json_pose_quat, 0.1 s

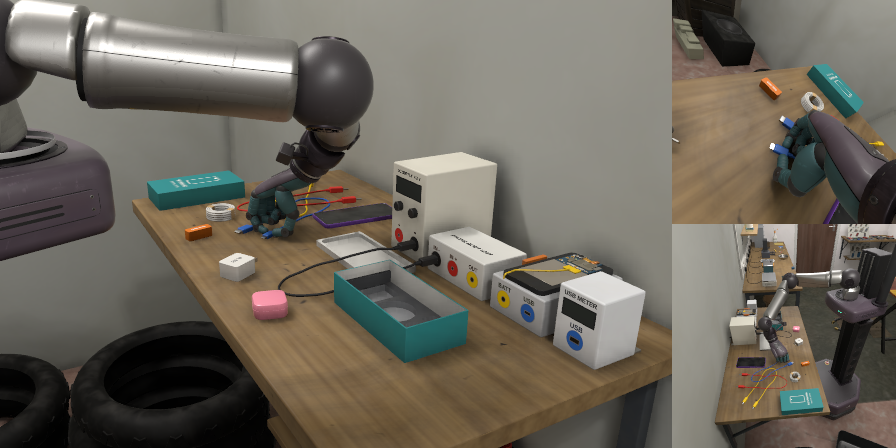R 521 120 -4, -13 -2 -99, -21 98 0, 3, tips 17 33 106, 18 58 108, 6 44 74, -10 40 66, -21 40 59. Base. Camera -146 -692 408, 67 65 -35, 70 -72 0
{"arm": {"position": [0.521, 0.120, -0.004], "rotation": [0.065, 0.105, -0.992, 0.005], "gripper": 0.003, "thumb": [0.017, 0.033, 0.106], "index": [0.018, 0.058, 0.108], "middle": [0.006, 0.044, 0.074], "ring": [-0.010, 0.040, 0.066], "little": [-0.021, 0.040, 0.059]}, "base": [0.000, 0.000, 0.000]}

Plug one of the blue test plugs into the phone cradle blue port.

{"arm": {"position": [0.522, 0.119, -0.003], "gripper": 0.000, "thumb": [0.020, 0.052, 0.094], "index": [0.022, 0.041, 0.095], "middle": [0.006, 0.043, 0.071], "ring": [-0.010, 0.040, 0.063], "little": [-0.021, 0.040, 0.057]}}
